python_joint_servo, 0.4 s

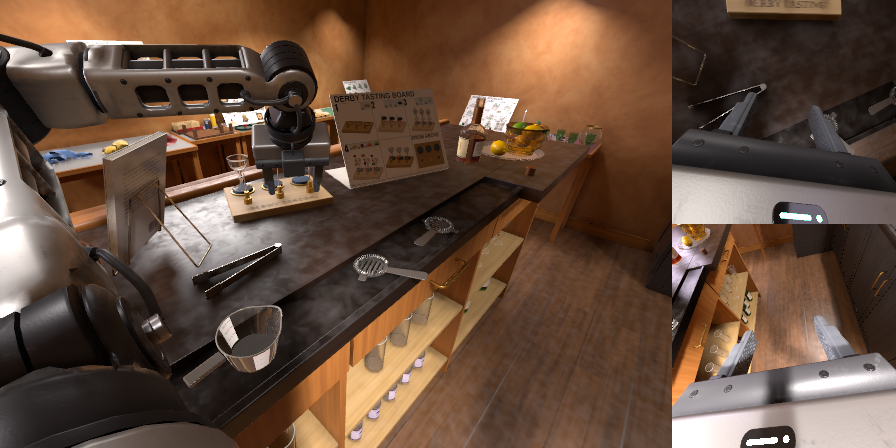R joints 113 64 -91 119 63 -64 -125, 530 -232 247, 84 12 -53, 14 -99 0, 76. L joints 9 111 1 115 -96 86 82, 379 488 174, 27 42 -87, 84 -54 0, 68. Torso joints 483. Base. Head 48 30. Camera 101 67 381, 58 64 -50, 74 -67 0
right.servo_j([1.964, 1.120, -1.591, 2.084, 1.095, -1.120, -2.174])
right.gripper.move(0.076)
left.servo_j([0.159, 1.939, 0.017, 2.014, -1.684, 1.503, 1.438])
left.gripper.move(0.068)
torso.move(0.483)
base.move(0.000, 0.000, 0.000)
head.move(0.836, 0.523)

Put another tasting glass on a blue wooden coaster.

right.servo_j([1.964, 1.121, -1.591, 2.084, 1.095, -1.120, -2.175])
left.servo_j([0.156, 1.940, 0.019, 2.014, -1.683, 1.502, 1.438])
base.move(-0.124, -0.001, 0.008)
head.move(0.834, 0.523)
